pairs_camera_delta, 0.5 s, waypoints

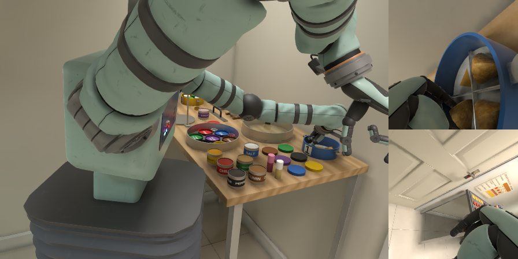R 267 35 449, -11 97 19, 92 17 -34, 28, tips 12 11 105, 12 67 105, 6 36 62. L 446 66 1145, -40 78 48, -35 35 -87, 22, tips 12 -14 105, 12 -62 106, 6 -37 57. Base. Camera 503, 3 -92 -38

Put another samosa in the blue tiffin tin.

R: position x=+0 y=-1 z=+1 rotation rx=-0.2 ry=+0.4 rz=+0.2 grip=+1 thumb thumb_x=+0 thumb_y=-1 thumb_z=+0 index index_x=+0 index_y=-1 index_z=+0 middle middle_x=+0 middle_y=+0 middle_z=+0 | L: position x=+0 y=+0 z=+0 grip=+4 thumb thumb_x=+0 thumb_y=+3 thumb_z=+0 index index_x=+0 index_y=-3 index_z=+0 middle middle_x=+0 middle_y=+0 middle_z=+0 | base forward=+0 left=+0 turn_left=+0.0
